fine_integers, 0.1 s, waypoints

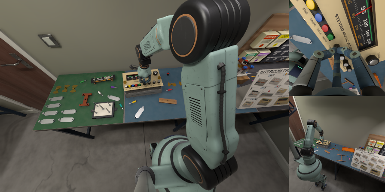R 482 164 147, 0 0 -100, 61 -79 0, 0, tips 0 -6 147, 6 4 147, -7 4 147. Base. Head -5 60. Camera 32 203 713, 50 -4 -87, -9 -100 0
48201,16408,14691,29748,10070,-71,0,0,-581,14668,578,404,14669,-667,392,14666,0,0,0,-873,10488

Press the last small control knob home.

48154,16327,13165,29810,10080,-82,0,0,212,14273,-323,-204,14172,232,-115,14169,-13,33,0,-903,10458
